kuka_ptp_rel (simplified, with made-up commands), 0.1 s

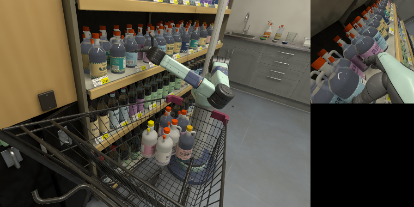R joints 18 97 -111 96 30 63 142, 26 -529 1043, -63 -75 -21, -77 64 0, 96, tips 15 -12 123, 21 106 124, 4 107 126, -13 107 122, -28 104 102. Camera 1114 -529 1311, -85 10 -51, 6 99 9

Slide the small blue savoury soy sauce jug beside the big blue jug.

PTP_REL {A1 1.06, A2 -0.10, A3 0.32, A4 -0.58, A5 0.24, A6 -0.59, A7 0.17}
